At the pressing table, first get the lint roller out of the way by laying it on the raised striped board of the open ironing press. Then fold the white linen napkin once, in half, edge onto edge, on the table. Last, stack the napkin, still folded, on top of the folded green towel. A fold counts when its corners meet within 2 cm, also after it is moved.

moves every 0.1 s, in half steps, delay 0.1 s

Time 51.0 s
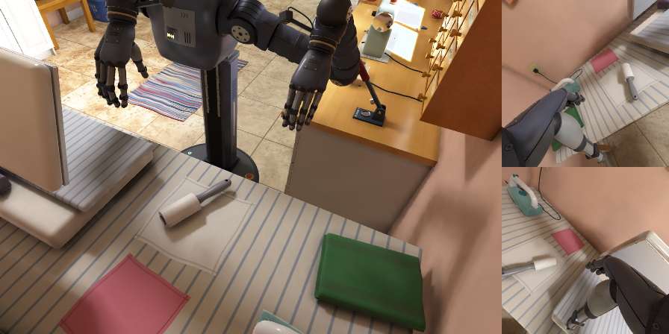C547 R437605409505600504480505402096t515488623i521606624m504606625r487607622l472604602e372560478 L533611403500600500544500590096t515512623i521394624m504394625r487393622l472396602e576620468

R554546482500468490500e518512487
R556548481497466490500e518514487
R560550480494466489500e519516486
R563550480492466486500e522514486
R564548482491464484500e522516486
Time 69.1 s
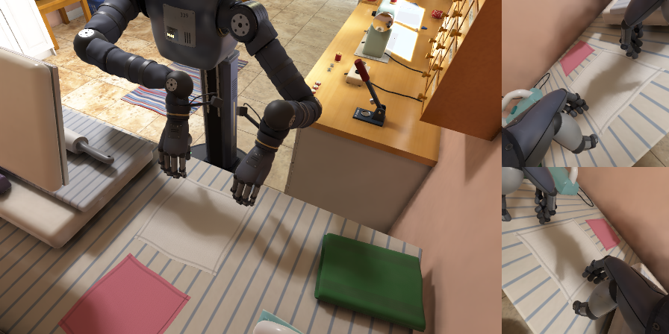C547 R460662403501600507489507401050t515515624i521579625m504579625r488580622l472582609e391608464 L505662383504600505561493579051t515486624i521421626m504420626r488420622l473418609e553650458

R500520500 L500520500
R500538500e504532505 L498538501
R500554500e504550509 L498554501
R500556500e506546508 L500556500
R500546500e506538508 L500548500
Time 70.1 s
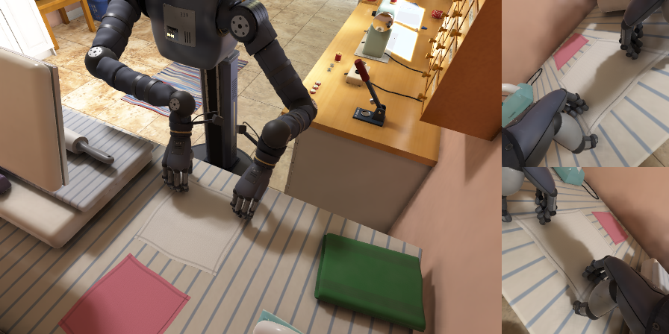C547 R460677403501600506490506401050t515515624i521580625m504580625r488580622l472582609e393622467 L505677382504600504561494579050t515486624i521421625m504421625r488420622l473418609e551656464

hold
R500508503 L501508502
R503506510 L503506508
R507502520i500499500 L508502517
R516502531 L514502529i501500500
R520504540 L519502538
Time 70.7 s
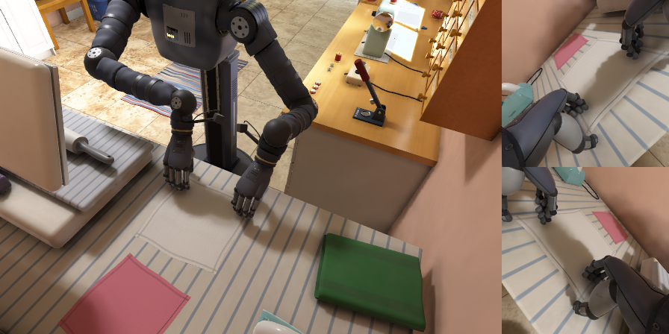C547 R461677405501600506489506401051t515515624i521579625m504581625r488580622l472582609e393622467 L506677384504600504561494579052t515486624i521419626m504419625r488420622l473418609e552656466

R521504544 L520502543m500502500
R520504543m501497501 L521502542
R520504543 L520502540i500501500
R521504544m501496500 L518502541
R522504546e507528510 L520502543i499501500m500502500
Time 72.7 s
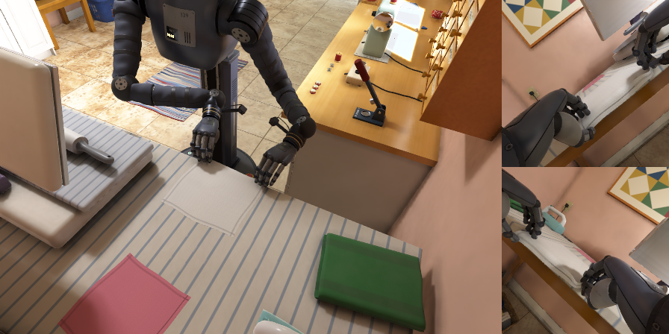C547 R474681429494577437492437423000t516551616i520563623m504564623r488566622l472568609e398654485 L517681408461577450548563561025t515472624i521433625m504431625r488433622l472431609e536669521

Rt500496503i500493499m500499501r500496500l500496500 Lt502474491i500514496m500506498r500504500l500504500
Rt500493504i500494499m500500501r500496500l500496500 Lt501489497i500507498m500503499
Rt499491504i500496499m500500501 Lt500503502i500503500r500502500l500502500
Rt499492504i500498500r500498500l500498500 Lt499509504m500500501r500503500l500503500
Rt499493503m500501501r500498500 Lt499509504i500500501m500499501
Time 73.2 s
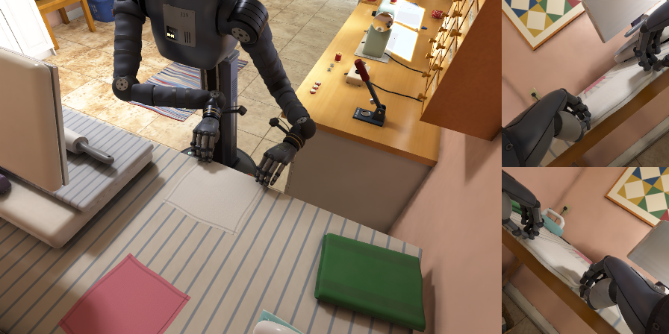C547 R474681429493576435492435424005t516543621i520561624m504564624r488560622l472562609e398655486 L517681408460576449547565560003t516456620i521440624m504436624r488438622l472436609e535669522

Rt500494502i500499500 Lt499507503r500502500l500502500
Rl500499500 Lt499515503i500493501m500497501r500493500l500493500
Li500492501r500493500l500493500
Rt500498501i500500501 Li500491501m500497501
Lm500499501
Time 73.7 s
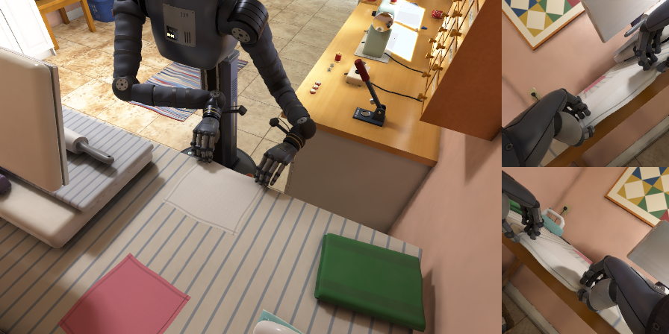C547 R474681429493576435492435424011t516536623i520562625m504564625r488560622l472561609e398655486 L517681408461577449547564560025t515472624i521432625m504433625r488433622l472431609e535669522

Rt500498501 Lt500501500i500499500
Rr500499500l500499500 Li500502500
Rr500498500
Li500502500
Lm500501500
hold
Rr500499499 Lt500502500i500498500m500498499r500497500l500497500e507496502
R498508497t500496500i501503500m500502500r500503500l500504500e499510508 L502504499m500497499e514492505
R498510497t500493500i501505500m500503500r500507500l500508500e498516514 L502506499t500505500i500495500m500494500r500495500l500495500e514494505
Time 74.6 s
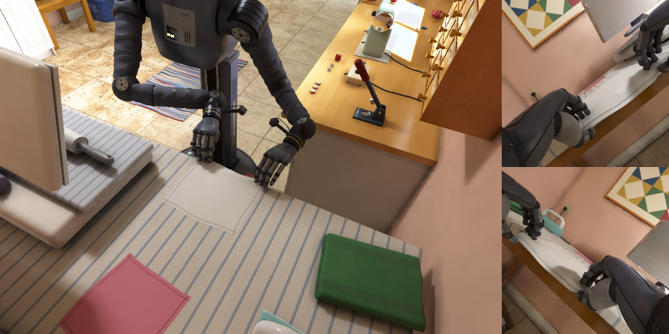C547 R474681429493576435492435424013t515535624i520561626m504564625r488559622l472560609e398655486 L516681408461577449547564560026t515474624i521433626m504433626r488432622l472430609e536669522

R495510496t500487500i501511500m500507500r500510500l500513500e496514515 L499506496m500496500e507498500
R493510490i500510500r500511499l500511500e495512514 L497504492i500497500
R491508484i500510500e496510511 L495502486i500498500
R490504483i500506500m500503501r500504500l500503500e494508509 L492502483
R491502484i500501500e494508509 L492502486
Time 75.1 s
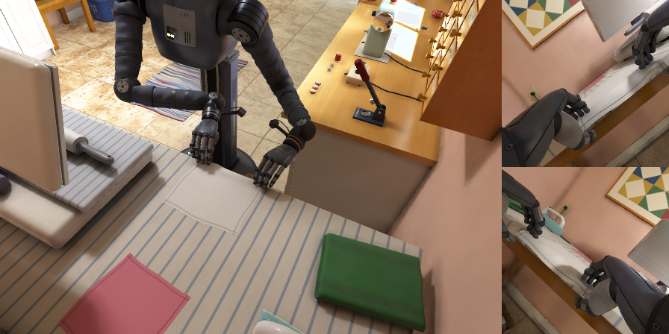C547 R473682427493576436492435424036t515522624i521574625m504572625r488572621l472574609e397659490 L516682406461577449547564560036t515478624i521427626m504428625r488427622l472426609e538668520

R494502489i500498500e497510510 L494500489m500500501
R497500492i500497500e500512513 Li500501500
R499498496e501510512 L498498497
R500490500e501508512 L499490498
R501484504t500501500m500499500r500496500l500496500e504510512 L501484504t500498500i500502500m500501500r500506500l500506500
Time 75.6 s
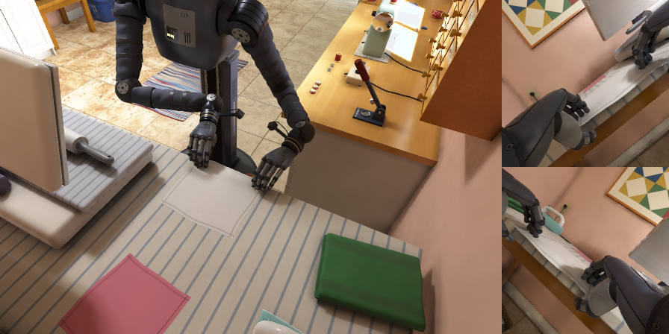C547 R472682425493577436492436424037t515521624i521573625m504573626r488573622l472575609e397661493 L515682404461577450547564561036t515478624i521428626m504428626r488427622l472425609e538669519

R506486511t501513498i500494499m500496499r500495500l500495500e506512515 L505486514t501491498i500505499m500503499
R509494516t500502500i500499500m500499500r500497500l500497500e507508510 L506494515t500497499i500502499m500502499
Rt501515497i500492499m500495499r500497500l500497500e503492490 L504498509t500500501i500501500m500501500r500498500l501498500
Rt499496501i500501501m500499500r500502500l500502500e496480475 Lt500503501
Rt499498501i500498500m500497500r500499500l500499500e495478474 Lt500500501i500502501m500503501r500499500l500499500
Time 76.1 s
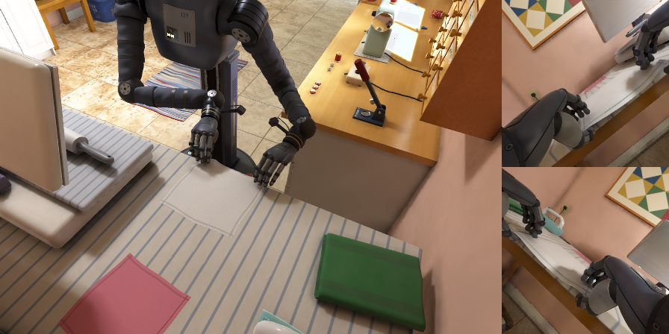C547 R473680428493576436492436424027t516528623i521569625m504571625r488568622l472571609e398662494 L516679407461577449547564560029t515474624i521431625m504430625r488433622l472431609e539668521

R502504503t500501500i500499500r500496500l500496500 L501504504t501490498i500505499m500503499r500505500l500505500
R506506508t500498500i499500500m500501500r500498500l500498500e504508509 L503506508t500498500i500501500m500501500r500503500l500503500
R503508508t500507499i500496500m500499500r500496500l500496500e506516518 L503508508i500501500m500501500r500501500l500501500
R500508503t499497501i500501500r500502500l500502500e502514516 L501508504i500499501r500498500l500498500
hold
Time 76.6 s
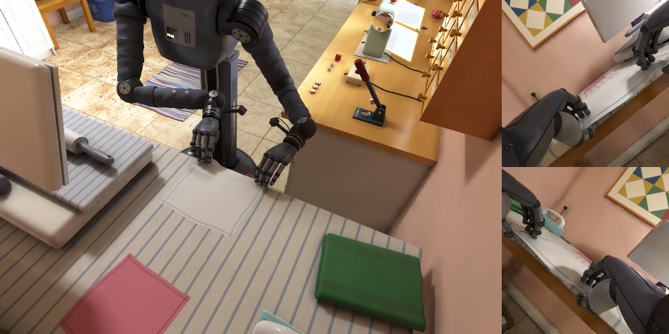C547 R474681428493577436492436424024t515529624i521567625m504569625r488566622l472568609e399661493 L517680408461577449547564560024t515472624i521433625m504432625r488434622l473432609e538668522

R500502500i500502500 L499502498
Rt500498500
hold
Li500500499
hold
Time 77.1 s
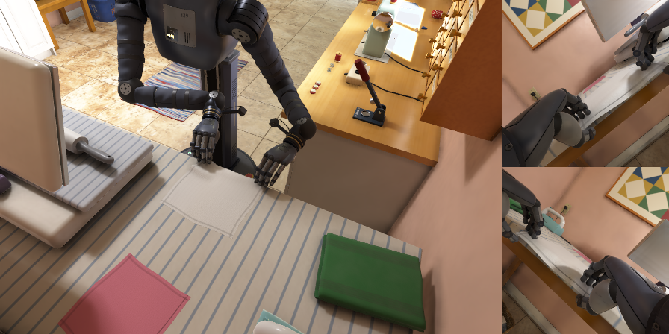C547 R474681428493576436492436424026t515527624i521568625m504568625r488568622l472570609e399662494 L516681408461577449547564560026t515473625i521433626m504433625r488432622l472430609e538668522

hold
Rm500499500
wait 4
R499502498t500497500i500502500m500502500r500503500l500503500 Lt500503500i500497501m500497500r500498500l500497500
Rt500495500i500504500m500504500r500505500l500505500 Lt500504500i500496501m500494500r500496500l500496500
R498502497i500504500m500505500 L498502497t500505500i500495500m500494499r500495500l500495500
R498500494t500496500i500504500m500505500r500504500l500504500 L496502491i500497500m500497500r500497500l500497500
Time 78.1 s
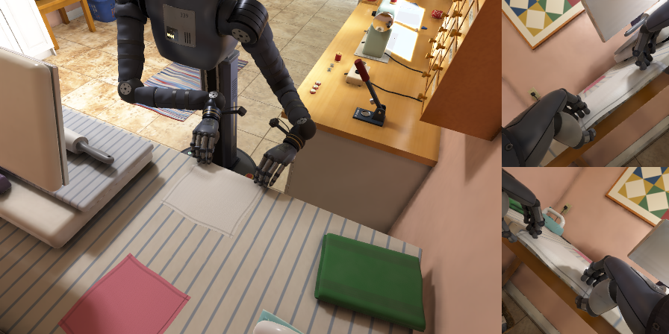C547 R474681428493576436492436424032t515523624i521570625m504570625r488571622l472573609e399662494 L516681408461577449547564561032t515476625i521430626m504429625r488429622l472427609e538668522

R494500489t501496500i500504500m500504500r500503500l500503500 L492500486t500504500i500496500m500497500r500496500l500496500
R492500483l500503500e496506508 L492500483
R491502482e498510514 L491500482
R494500485t500501500r500498500l500498500e498508511 L491500484t500499500i500502500m500502500r500502500l500502500
R496498491t500506500i500498500m500498500e501508512 L496498491
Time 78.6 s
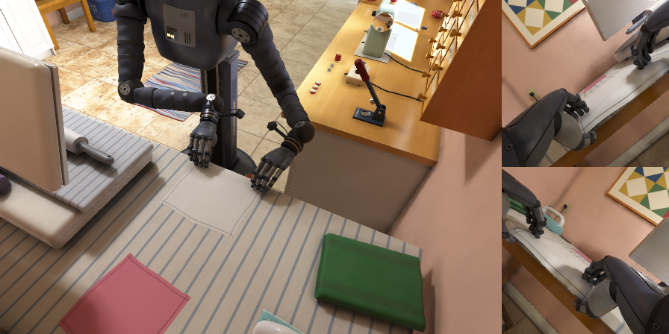C547 R472682424493577436492436424041t515519624i521575625m504575625r488574622l473577609e398663495 L514682403461577450547564561040t515480625i521426626m504425625r487425622l472423609e538669518

R500496497t500510499i500495500r500495500l500494500e503508510 L499496498t500496500i500504500m500504500r500505500l500504500
R501496502t500510498m500497499e501502502 L502496503t500495500m500501500r500506500l500506500
R502496503t500508498i500495499m500497499r500496500l500496500e500494493 L504496505t501491498i500504499m500501499l500506500
R502496503t500504500m500497500r500496500l500497500e500494493 L501496504t500499500i500501500m500501500r500504500
R502496503t500501500l500497500e501496494 L501496504t500497499i500503499m500502500r500504500l500504500
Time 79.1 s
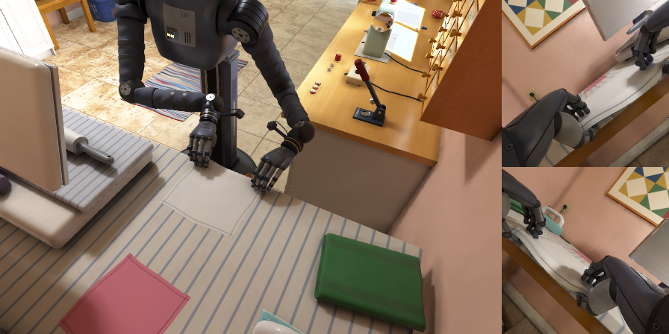C547 R472681424493576436492436424025t515530623i521568624m504571625r488568622l473570609e399663495 L514681403461577450547564561028t515473624i521431625m504429625r488432622l472431609e539669518

R502496503t500501500e500494493 L501496504t500501501i500502501r500502500l500502500
R504496505t500502500i500499501m500498500r500498500l500498500e500492490 L501496504t500497500i500504500m500505500r500504500l500504500
R504496505t500503499i500498500l500498500 L501496504i500504500
R502496503t499498501i500500501m500497500r500496500l500497500 L502496503t500496500i500506500m500505500r500506500l500505500
R501496504t499499501i500497500m500496500r500495500l500495500 L502496503t500497500i500505500m500505500r500506500l501506500
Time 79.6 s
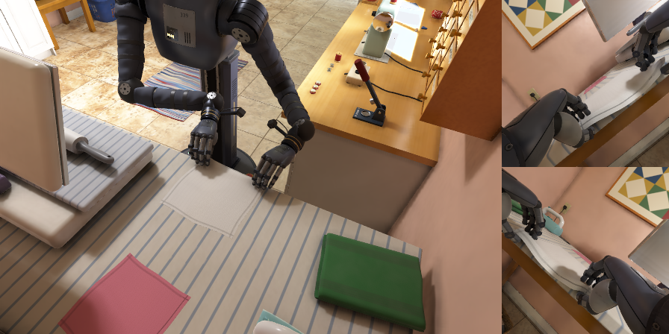C547 R473680425493576436492436424021t516532623i521567625m504569625r488565622l473567609e399662494 L515680404461577449547564561022t515471624i521435625m504434625r488437622l472435609e539668519

R501496504m500496501r500495500l500495500 L501496504t500497500i500505500m500505500r500506500
R501496504t500502501i500496500m500496500r500495500l500495500e498494494 L501496504t500497500i500506500m500505500r500506500l500506500
R502496503i500497500m500495500r500495500l500495500e498490487 L501496504t500496500i500506500m500505500r500506500l500505500
R501496502t500503501i500497501m500494500r500495500l500495500 L502496503i500506500m500505500r500506500l500505500
R500496503t500504500i500496500m500495500r500494500l500495500 L502496503t499496500i500506499m500505500r500506499l500506500
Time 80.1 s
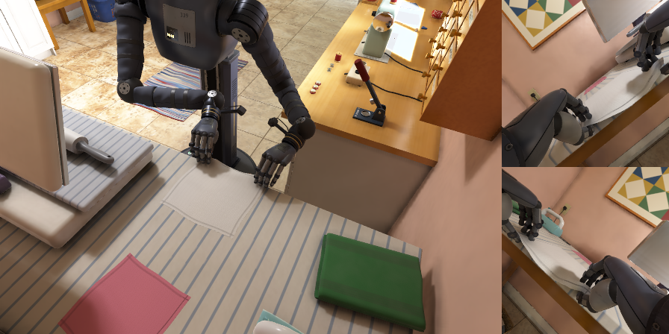C547 R473679426493576436492436424015t515532625i521563625m504561625r488557622l472559609e399661492 L515679405461577450547564561008t516466624i521444626m504442625r487447622l472444609e539668520

R500496503t500505500i500495500m500495500r500494500l500495500 Lt499496500i500506499m500505500r500506499l500505500
Rt500506500i500494500m500494500r500494500l500495500 L498496501t500496500i500506499m500505500l500505500
R500498500t500505500i500495500r500494500l500494500 L500498500t500495500m500505500r500502500
Rt500505500i500495500m500494500l500494500 Lt500494500i500506499m500505500
Rt500506500i500494500m500494500 Lt500493499i500503499m500505500
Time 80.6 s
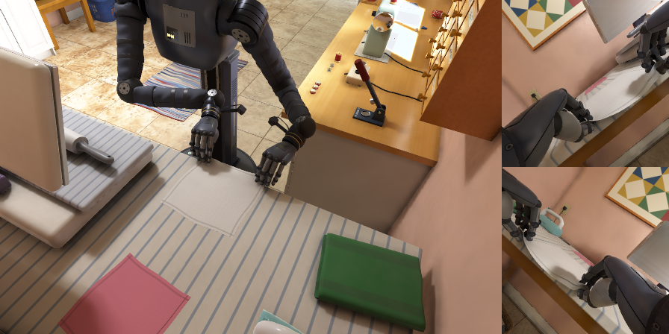C547 R473678426493577436492436424001t515539625i521556626m504554626r487548622l472551610e399661492 L516678406461577449547564560001t515464625i521448626m504449626r487453621l472451609e540668520

Rt500507500i500494500m500494500 Lt500491499i500502499m500505499
Rt500508499i500492499m500494499 Lt500491497i499505498m500503498
Rt500508498i500494498m500496498 Lt501487496i499509497m500503498
Rt501515496i499490497m501493497 Lt501485495i499511497m501504498
Rt501519494i499489496m501492496
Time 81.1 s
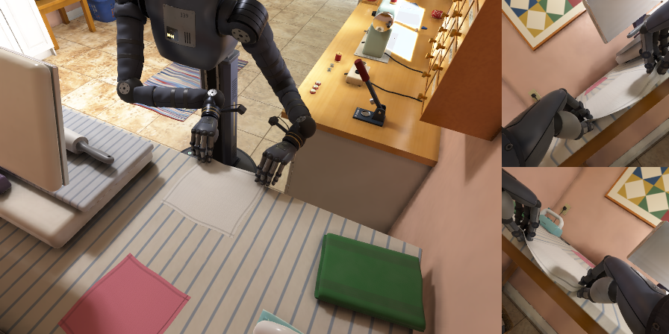C547 R473678426493576436492436424000t515538626i522554627m503552627r488547622l472549609e399661492 L516678406461577449547564560000t515462625i522447626m503450626r487453621l472451609e540668520

hold
hold
R499498498502500499500 L499500498i498509497m500504498
R498484494508498497500e499504506 L496488495508500497500
R495470486515498494500e500508510 L492472486517500492500
R486458475522498489500e494492492 L484454472525500486500
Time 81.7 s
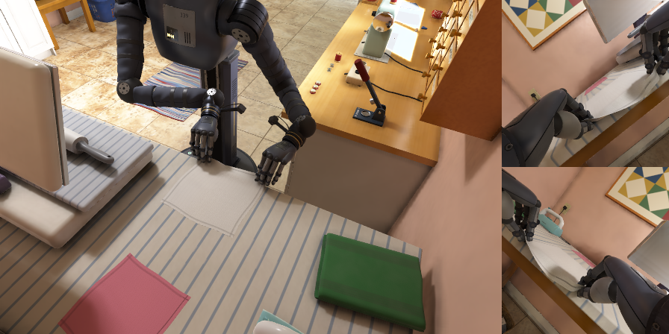C547 R473676425495579439492439421000t515538626i522553626m503552628r488547622l472549609e399662493 L515676405462579453548561563000t515461625i522449626m504451626r487453621l472451609e544666517

R478448461526498488500e486470468 L477444460531500484500
R473444448528496487500e477450450 L470440447532500486500
R471446442529496486500e470436440 L467442440532500486500
R469452438530498487500e467424440 L464446435531500484500
R468458437529498488500e466420445 L461454432531500484500
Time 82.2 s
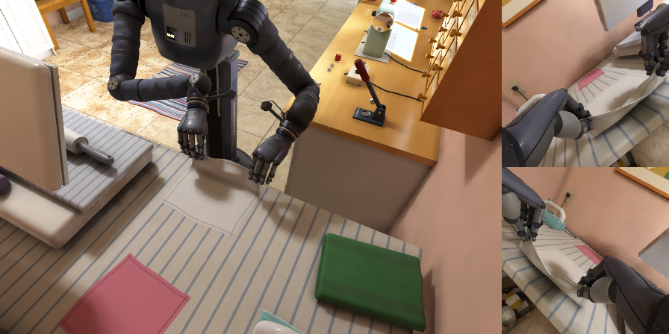C547 R467663414507592461488462408000t515538626i522553626m503552628r488547622l472549609e392648480 L508662393474594478555534576000t515461625i522449626m504451626r487453621l472451609e562653485

R466476435528496487500e465426456 L463474430531498484500
R465496436529496486500e466432465 L464496432531498484500
R466516438529496486500e475442474 L465518434532500486500
R467532442529498488500e484448479 L468534437530500487500
R469544446529498488500e494454482 L470546440529500486500
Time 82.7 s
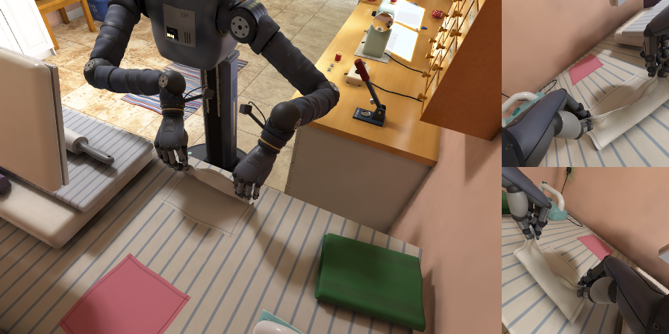C547 R459661397519597487488490401000t515538626i522553626m503552628r488547622l472549609e385630471 L500660375489599507557501582000t515461625i522449626m504451626r487453621l472451609e560635452

R473550450529496488500e505458484 L468554444529500486500
R477550460524496489500e514468485 L471552454526500488500
R484542469521498492500e524480489 L478546467522500489500
R490530483515500494500e521486492 L487532482516500491500
R494518492509500496500e512486493 L494518492509500496500
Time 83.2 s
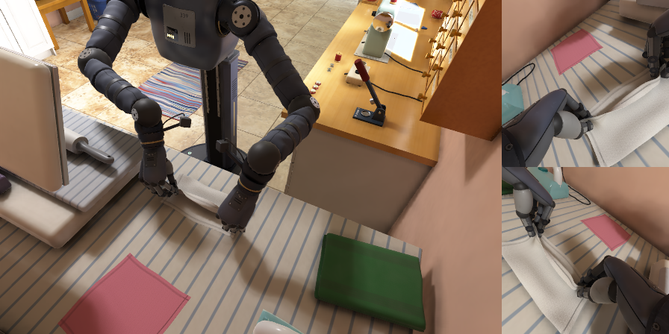C547 R453673387528595511490515402000t515538626i522552626m504551627r488547622l472549609e390622468 L493673364500595532556473579000t515461625i522449626m504451626r487453621l472451609e541637436

R498508497e506494498 L496508498
hold
hold
hold
hold
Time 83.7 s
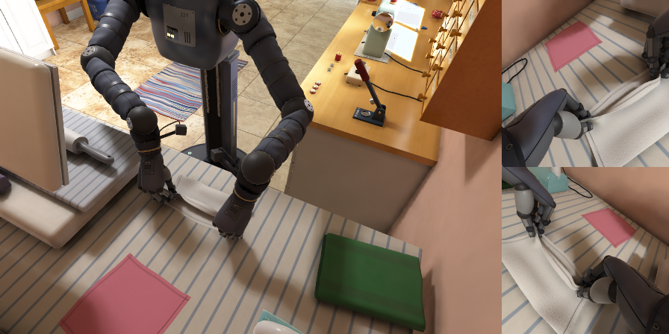C547 R453675386529595514491517402000t515538626i522552626m504551627r488547622l472549609e390621467 L493675363501594534555471578000t515461625i522449626m504451626r487453621l472451609e540637435

Rt501518495i498491497m501493497l500501500
Rt501510497i498497499m500499498r500505500l499505500 Lt501493497i499502499m500497499r500494501l499495500
Rt500498498i499510501m500509499r500510500l499511501 Lt501504499i499492500m500489500r500487501l499488500
Rt500492498i499507499m500513500r500514500l500516500 Lt500509499i499487500m500487500r500484500l500486500
Rt501491498i500514499m501513499r500509499 Lt501510500i500486500m500487501r500487500
Rt500492499i500509498m501507499r500509500 Li500491499m500493500l500492500
Rm500502499l500503500 Lt500503500r500497500l501495500
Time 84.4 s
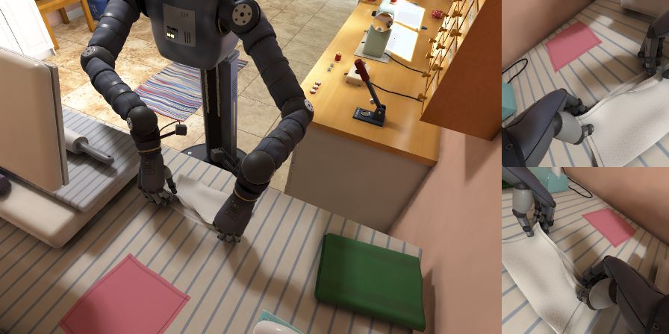C547 R453675386529595514491517402013t515533625i521558626m504563626r488560622l472563610e390621467 L493675363501594534555471578014t515468624i521438626m504439625r487438622l472438609e540637435

Rt500499500i500501500l500502500 Ll501497500
Li500501500
hold
hold
R498498497497500502500 L498500497497500500500
R498498491492500503500 L494498492492500503500
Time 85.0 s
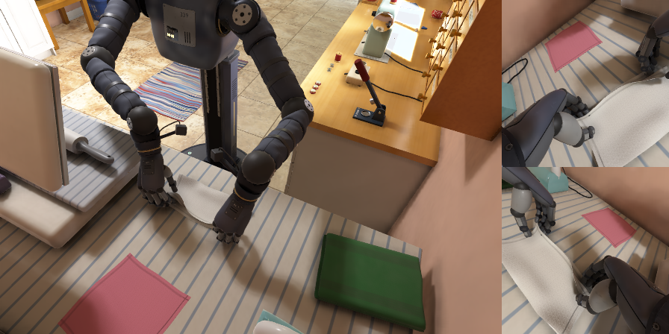C547 R453675386529595513490517402020t515529624i521564625m504565625r487565622l472567609e390621467 L493675363501594534555471578020t515471624i521436625m504436625r487435622l473433609e540637435

R497498482488500507500 L488498487488502507500
R495498476483500508500 L485498484483502508500
R494494475480500510500 L483496480482500509500
R494490475480500510500 L483492480480498510500
R494478482482500509500 L488478484482498509500
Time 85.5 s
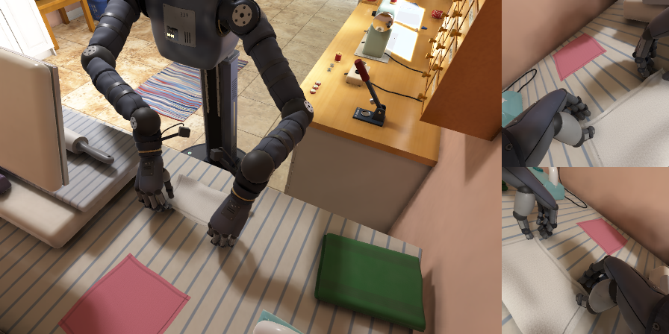C547 R451674379521598498490500400020t515529624i521564625m504565625r487565622l472567609e391621467 L489674358494598519557488581020t515471624i521436625m504436625r487435622l473433609e541640437

R494464492484500509500t500496500i500504500m500504500r500504500l500504500 L494466492486498505500t500504500i500495500m500496500r500496500l500496500
R493448510490500513500t500490500i500510500m500510500r500510500l500510500 L502450503490494497500t500510500i500490500m500490500r500490500l500490500
R493440528495498516500 L511440514494490489500i500490500
R496438541497498520500e474456495 L518436527498486484500
R499444546500498520500 L520440533503484480500
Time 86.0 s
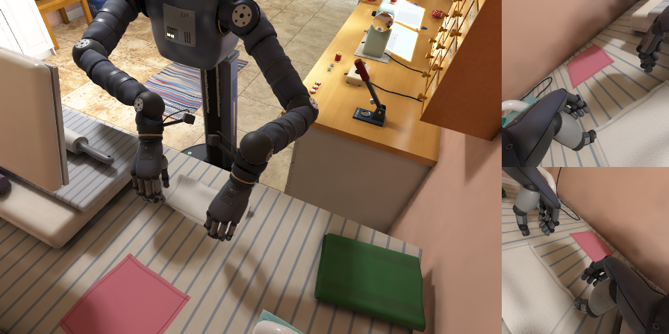C547 R449662381510599489491490401038t515520624i521573625m504574625r487574622l472576610e387616466 L490662358497599510552493585038t515479624i521427625m504427625r487426622l473424610e544637438

R498458537502498516500 L516456528504486485500
R498472524501500512500 L510472517503490490500
R498488511 L505488506
hold
R500500500 L500500500
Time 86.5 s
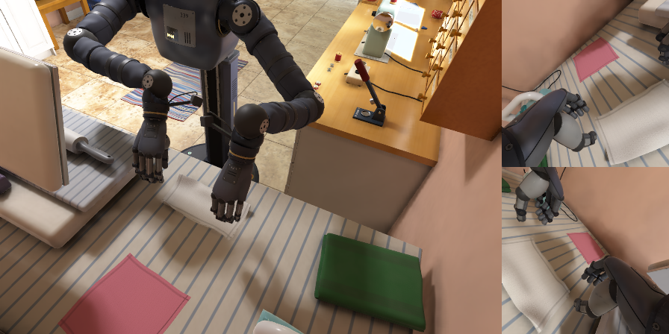C547 R448654388499599489493489401040t515519624i521574625m504575626r487575622l472577609e384608465 L493654363506599512543486589040t515481624i521426625m504426625r487425622l473423609e547633437

hold
hold
hold
R495490506 L500500503499492498500
R488478517 L500502507499482498500
R477460532 L501504514496466498500
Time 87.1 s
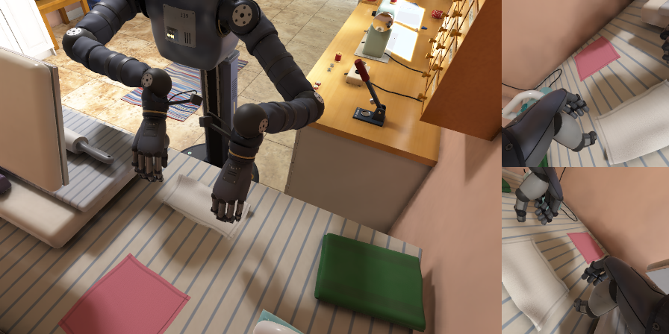C547 R447651390499599489493489401040t515519624i521574625m504575626r487575622l472577609e382607466 L493654364505599512537487592040t515481624i521425625m504426625r487425622l473423609e547633437

R468446544 L500506520494454499500
R463436550e444454515 L501508524493446500500
R461438554e442436519 L501510524493442498500e500510507
R456446558503500500500e441446524 L502510523493442498500e483520500
R452456563507500500500e443464528 L501508522494442499500
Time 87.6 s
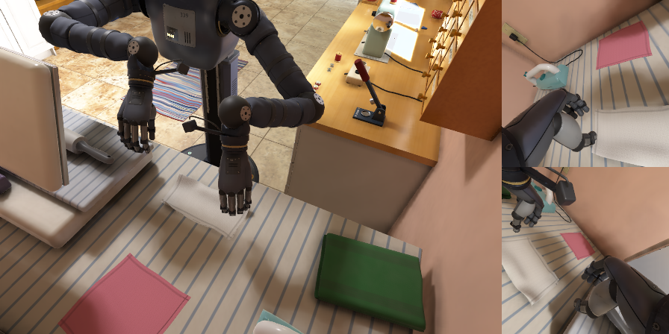C547 R438637402499599489493489401040t515519624i521574625m504575626r487575622l472577609e370598469 L493656369502600508494492599040t515481624i521425625m504426625r487425622l473423609e548635439

R449464566507502500500 L500510523494442499500
R448470567507502500500 L500508523493444498500
R451474562507502500500 L500506520493450498500
R458478554507502500500 L499506518494456499500e481496492
R460480550507502500500 L496508515497458500500e512444476
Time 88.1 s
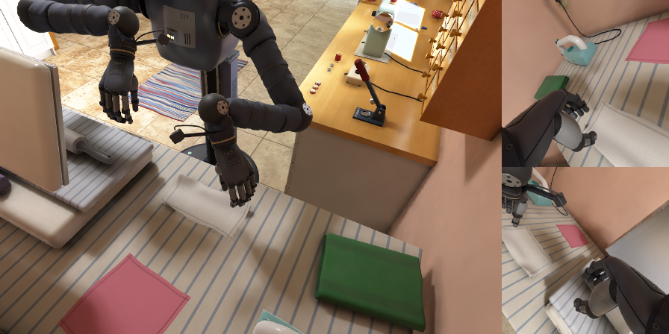C547 R425629419500600494491494401040t515519624i521574625m504575626r487575622l472577609e354592478 L493658375500600502446498584040t515481624i521425625m504426625r487425622l473423609e541643438

R462480549507502500500 L500510513499456498500e531402462
R463480550 L505512514500454500500e524392459
R467482542504500499500 L508514514500450500500e510398463
R476488531504500499500 L508516514500446500500e492414466
R486494518 L508516511500442500500e480434470
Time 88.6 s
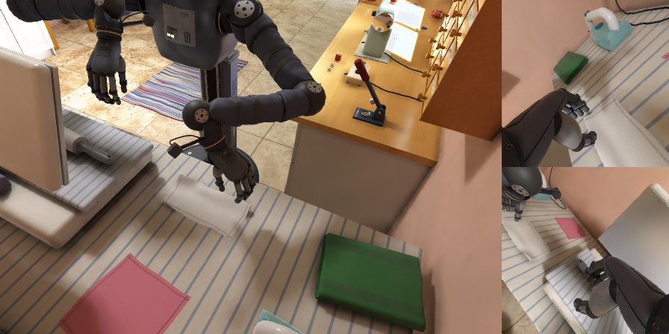C547 R415623433500600499490499400040t515519624i521574625m504575626r487575622l472577609e343589488 L494662379500600500412500548040t515481624i521425625m504426625r487425622l473423609e544616428

L508518511500442500500e475442474
R500500500 L507518512500442500500e473454478
L507518512501442502500e475472484
L505518514501442502500e474484485
R500500500 L504520512500446500500e480494490
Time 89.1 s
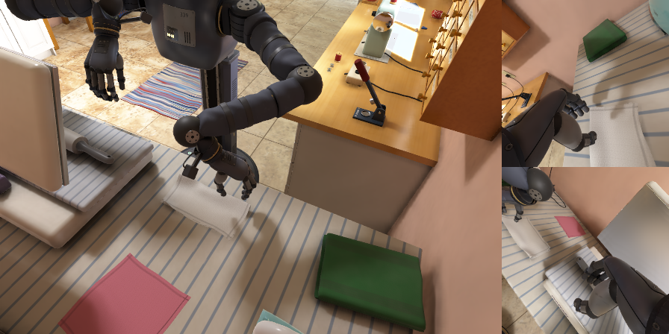C547 R414623434500600500490500400040t515519624i521574625m504575626r487575622l472577609e342589488 L496667382500600500400500495040t515481624i521425625m504426625r487425622l473423609e537606422

L504524509500456500500e484496492
L503532508502470499500e485500494
L502534503500484500500e489504496
L501534502e493506498
L501528502
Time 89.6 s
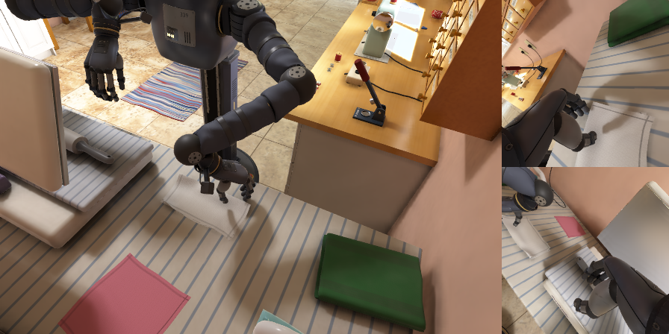C547 R414623433500600500490500400040t515519624i521574625m504575625r487575622l472577609e342589488 L497675384500600500404500470040t515481624i521425625m504426625r487425622l473423609e534606421

L500518500
L500508500
hold
hold
L497502500r500504500l500503500
L494502499t501495500i500502500m500501500r500506500l500506500
